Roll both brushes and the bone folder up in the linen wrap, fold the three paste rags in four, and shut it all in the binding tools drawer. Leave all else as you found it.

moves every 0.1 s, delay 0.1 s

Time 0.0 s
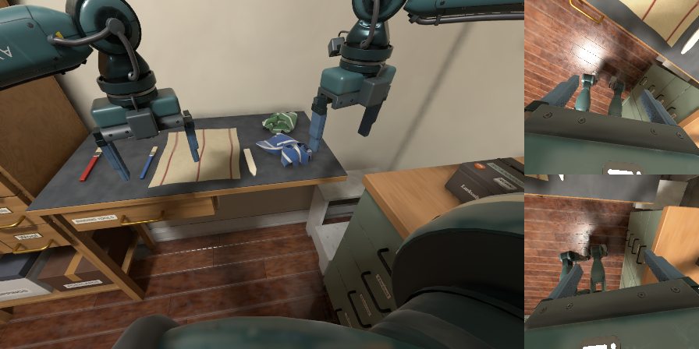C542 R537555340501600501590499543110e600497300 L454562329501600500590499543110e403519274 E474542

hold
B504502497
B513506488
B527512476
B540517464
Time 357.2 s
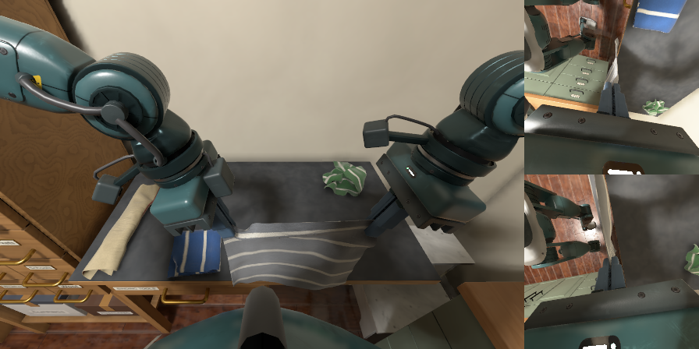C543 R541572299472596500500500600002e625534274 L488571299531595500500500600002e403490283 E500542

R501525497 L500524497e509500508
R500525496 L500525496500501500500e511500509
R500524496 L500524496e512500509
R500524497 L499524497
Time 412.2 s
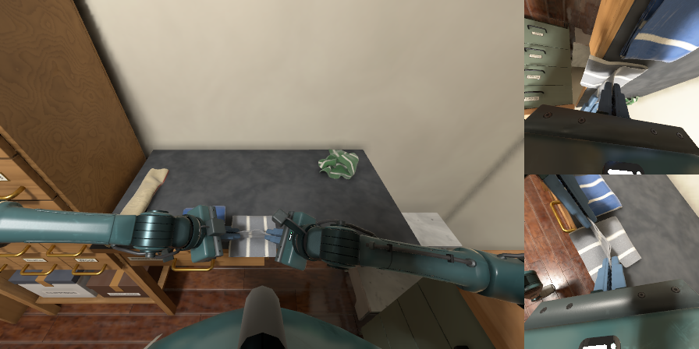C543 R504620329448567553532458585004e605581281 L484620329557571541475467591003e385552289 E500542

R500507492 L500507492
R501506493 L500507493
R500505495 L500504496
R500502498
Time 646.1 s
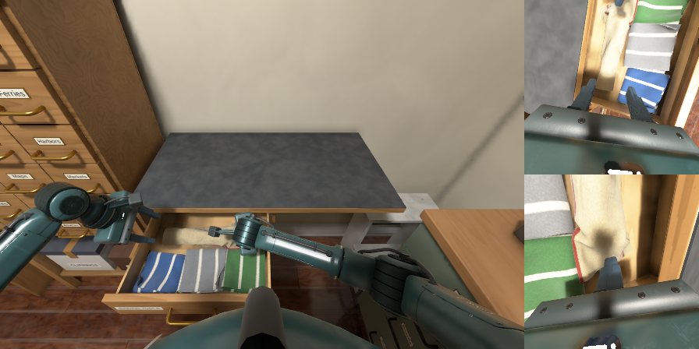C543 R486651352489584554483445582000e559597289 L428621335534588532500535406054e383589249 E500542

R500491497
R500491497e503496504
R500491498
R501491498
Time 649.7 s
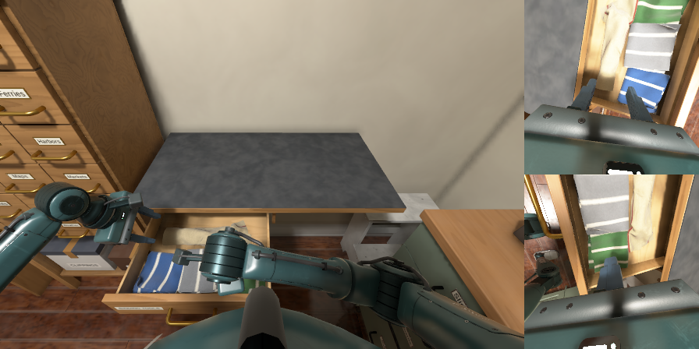C543 R482626312493592538484462591000e556599287 L428621335534588532500535406054e383589249 E500542

R498502474497500500500
R499504476498500500500
R499504477498500500500
R498505477498500499500
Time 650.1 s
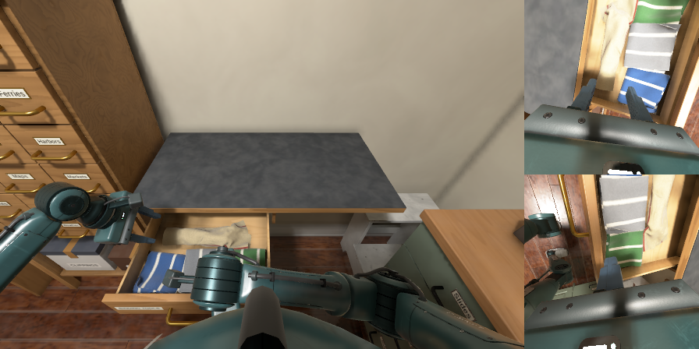C543 R481627301494594533484466593000e554602283 L428621335534588532500535406054e383589249 E500542

R498504477
R498505478499500500500
R498508485
R499512493501500500500
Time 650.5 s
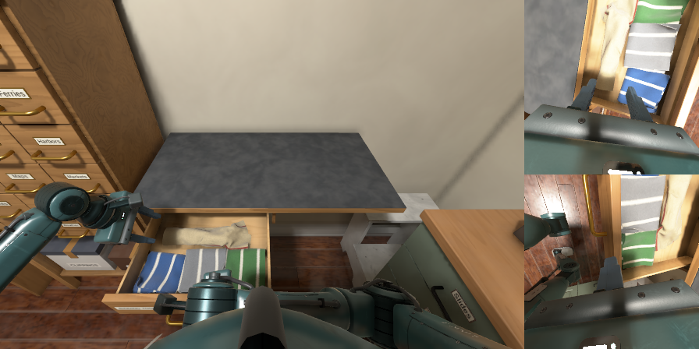C543 R481629291495595532484468593000e553605279 L428621335534588532500535406054e383589249 E500542

R499514498503500500500
R499515498504500501500
R498514497503500501500
R498513498503500501500
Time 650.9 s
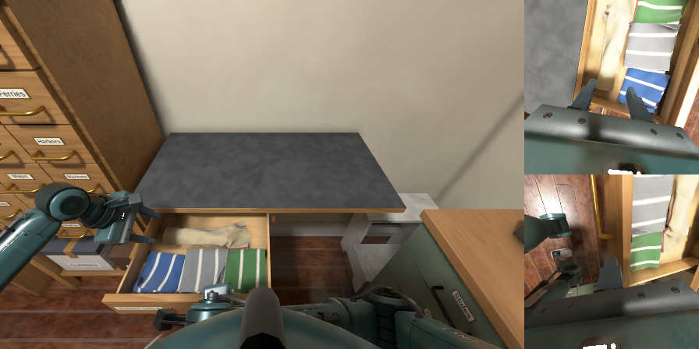C543 R480635289494594535484465592000e554606277 L428621335534588532500535406054e383589249 E500542

R498513500503500500500
R500512502503501500500
R500512503503502501500
R500511504503502501500
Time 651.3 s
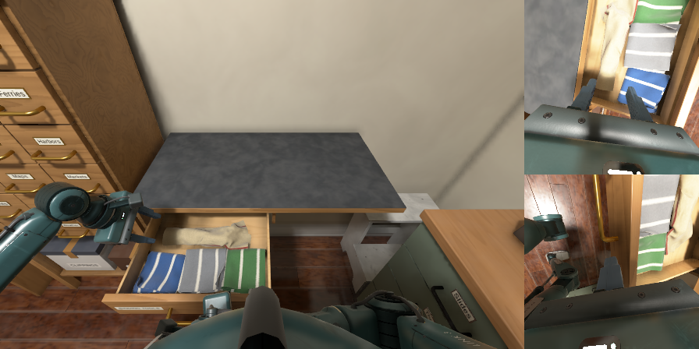C543 R480640289494592538485461591000e555607276 L428621335534588532500535406054e383589249 E500542

R500512503503501500500
R500511503503501500500
R500507502
R500502501501501501500
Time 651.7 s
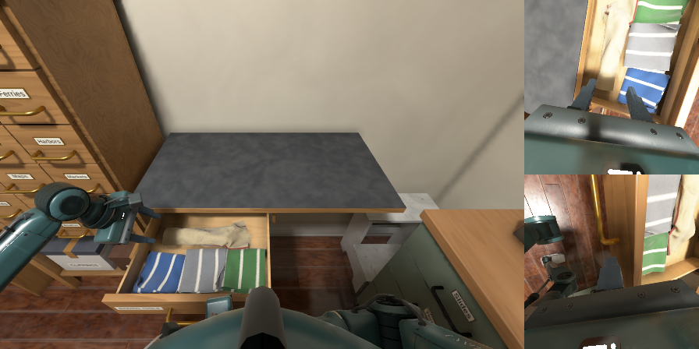C543 R480645291494590543487457589000e556607275 L428621335534588532500535406054e383589249 E500542

hold
R500500499500500500500
hold
R499500502
R499500506501501500500
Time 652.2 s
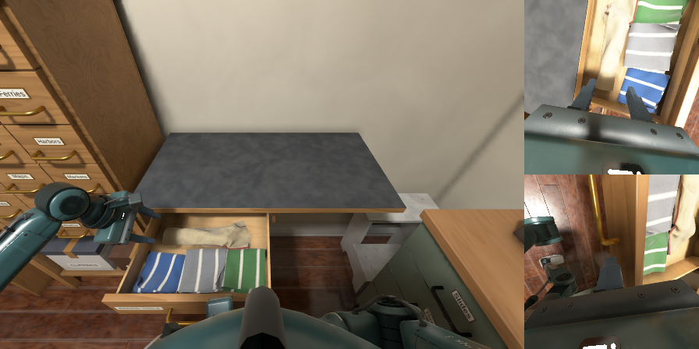C543 R480646291494590544488456589000e556608275 L428621335534588532500535406054e383589249 E500542

R500500508
R500501507
R500501507501501500500
R500501508
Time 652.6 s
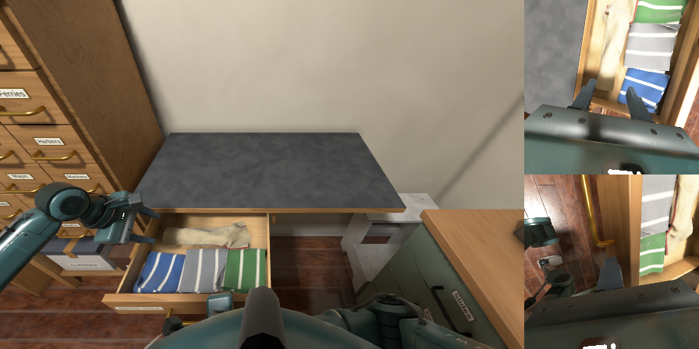C543 R479646293494589544489455589000e556607275 L428621335534588532500535406054e383589249 E500542

R500500511502501500500
R500500517503501501500
R500501520504501501500
R500501520504501500500
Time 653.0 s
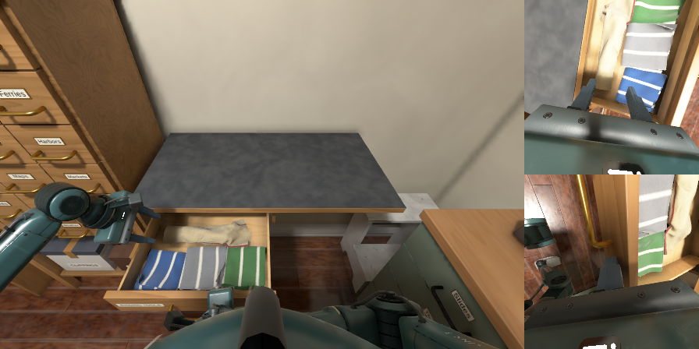C543 R479646297495589546490454588000e556607276 L428621335534588532500535406054e383589249 E500542

R500501520504501500500e500495509
R500501520504501500500
R500501520504501501500
R500501520504502501500
